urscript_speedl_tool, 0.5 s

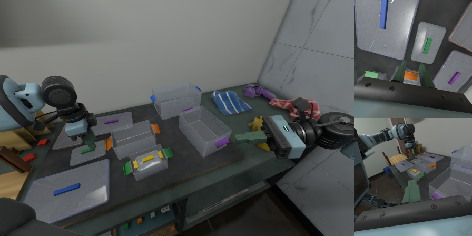R 177 282 242, -96 26 10, 10 0 99, 0. L -316 381 314, 1 100 0, -43 1 90, 32. Base. Camera 484, 0 64 76, 100 0 0

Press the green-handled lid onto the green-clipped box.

speedl(in_tool([0.000, 0.000, 0.000, 0.00, 0.00, 0.00]), a=5) # right
rq_move(255) # right
speedl(in_tool([0.081, 0.064, 0.074, 0.00, 0.00, 0.00]), a=5) # left
rq_move(180) # left
set_base([0.000, 0.000, 0.000])
